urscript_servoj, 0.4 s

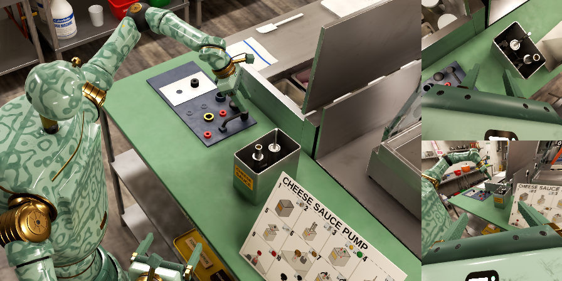R joints 43 46 8 108 -91 104 -72, 436 -249 351, 17 97 -19, 98 -16 11, 110. L joints -32 116 47 107 -107 75 12, 533 364 257, 49 -4 -87, -9 -100 0, 52. Torso joints 328. Base. Camera 641 -960 1450, -11 69 -72, 99 15 -1
servoj([0.7489, 0.7947, 0.1415, 1.8926, -1.5955, 1.8066, -1.2545]) # right
rq_move(0) # right
servoj([-0.5575, 2.0171, 0.8256, 1.8697, -1.8645, 1.3164, 0.2166]) # left
rq_move(134) # left
set_torso([0.328])
set_base([0.000, 0.000, 0.0000])

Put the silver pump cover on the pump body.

servoj([0.7496, 0.7953, 0.1406, 1.8910, -1.5960, 1.8070, -1.2556]) # right
servoj([-0.3870, 1.7875, 0.7227, 1.9618, -1.9664, 1.4550, 0.0542]) # left
set_base([0.000, 0.000, -0.0001])
